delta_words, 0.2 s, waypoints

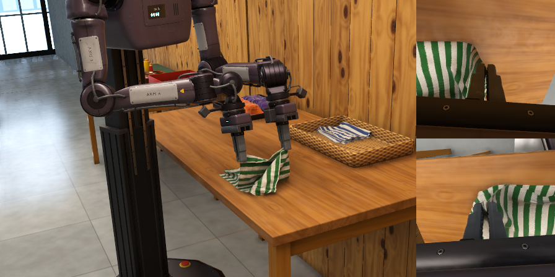R 64 483 1326, 11 96 -25, -39 28 88, 8. L 196 474 1374, 11 96 -25, 39 -27 -88, 3. Base. Camera 588, -2 30 95, 100 6 0

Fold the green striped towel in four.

R left 7 up 7 away 18 tipnear 2 tipright 1 close 2 L left 8 up 8 away 20 tipnear 3 tipright 1 open 1
